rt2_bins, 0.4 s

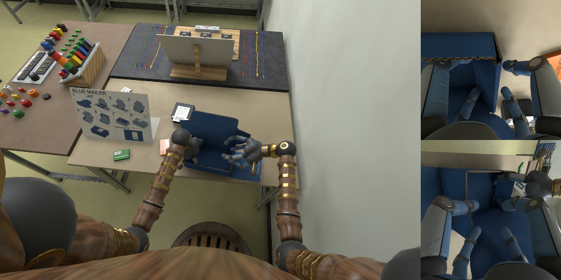R 559 -14 112, 10 84 -53, 67 34 66, 75, tips 0 -47 179, 46 0 178, 0 47 179, -46 -1 179. L 570 202 41, 29 2 -96, -62 76 -17, 75, tips 0 47 179, 68 0 182, 0 -48 179, -47 1 179. Base. Camera 98 11 1020, 49 8 -87, 16 -99 0

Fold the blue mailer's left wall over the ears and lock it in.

0 128 128 128 128 130 128 151 128 128 128 128 128 128 128 128 128 128 128 128 130 129 149 108 110 129 158 128 128 128 116 127 126 128 128 128 128 128 128 128 128 128
